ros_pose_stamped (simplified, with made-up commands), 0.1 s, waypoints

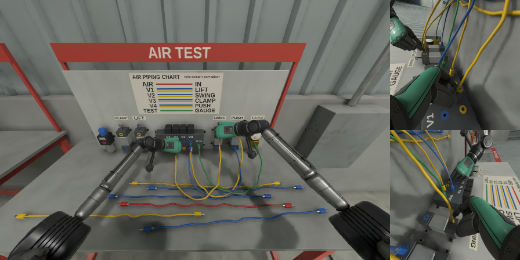R 650 -132 1011, 75 -4 -66, 4 100 -1, 1, tips 20 36 124, 18 59 126, 7 45 62, -10 43 55, -22 42 51. L 657 101 913, 70 0 -71, 0 100 -1, 1, tips 16 -35 123, 17 -57 125, 7 -45 63, -10 -43 56, -22 -42 51. Base. Head 0 30. Camera 111 0 1395, 84 0 -54, 0 -100 0
right_pose: {position: {x: 0.6500, y: -0.1320, z: 1.0107}, orientation: {x: 0.014, y: 0.912, z: -0.014, w: 0.410}}
right_gripper: {position: 0.0012}
right_thumb: {thumb_x: 0.0204, thumb_y: 0.0359, thumb_z: 0.1241}
right_index: {index_x: 0.0185, index_y: 0.0589, index_z: 0.1256}
right_middle: {middle_x: 0.0069, middle_y: 0.0452, middle_z: 0.0624}
right_ring: {ring_x: -0.0104, ring_y: 0.0433, ring_z: 0.0555}
right_little: {little_x: -0.0220, little_y: 0.0419, little_z: 0.0510}
left_pose: {position: {x: 0.6571, y: 0.1008, z: 0.9127}, orientation: {x: -0.002, y: 0.924, z: -0.002, w: 0.381}}
left_gripper: {position: 0.0013}
left_thumb: {thumb_x: 0.0163, thumb_y: -0.0350, thumb_z: 0.1235}
left_index: {index_x: 0.0166, index_y: -0.0574, index_z: 0.1251}
left_middle: {middle_x: 0.0067, middle_y: -0.0453, middle_z: 0.0629}
left_ring: {ring_x: -0.0100, ring_y: -0.0427, ring_z: 0.0558}
left_little: {little_x: -0.0218, little_y: -0.0418, little_z: 0.0506}
base: {forward: 0.0000, left: 0.0000, turn_left: 0.000}
head: {pan: -0.002, tilt: 0.520}

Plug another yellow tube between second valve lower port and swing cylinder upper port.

right_pose: {position: {x: 0.6559, y: -0.1315, z: 1.0082}, orientation: {x: 0.012, y: 0.911, z: -0.014, w: 0.411}}
right_gripper: {position: 0.0001}
right_thumb: {thumb_x: 0.0139, thumb_y: 0.0529, thumb_z: 0.1170}
right_index: {index_x: 0.0196, index_y: 0.0387, index_z: 0.1172}
right_middle: {middle_x: 0.0069, middle_y: 0.0453, middle_z: 0.0624}
right_ring: {ring_x: -0.0106, ring_y: 0.0436, ring_z: 0.0552}
right_little: {little_x: -0.0213, little_y: 0.0408, little_z: 0.0522}
left_pose: {position: {x: 0.6731, y: 0.1028, z: 0.9087}, orientation: {x: -0.002, y: 0.923, z: -0.002, w: 0.385}}
left_gripper: {position: 0.0000}
left_thumb: {thumb_x: 0.0186, thumb_y: -0.0645, thumb_z: 0.1106}
left_index: {index_x: 0.0224, index_y: -0.0274, index_z: 0.1100}
left_middle: {middle_x: 0.0067, middle_y: -0.0453, middle_z: 0.0628}
left_ring: {ring_x: -0.0101, ring_y: -0.0430, ring_z: 0.0558}
left_little: {little_x: -0.0215, little_y: -0.0418, little_z: 0.0505}
base: {forward: -0.0001, left: 0.0001, turn_left: 0.000}
head: {pan: 0.001, tilt: 0.518}
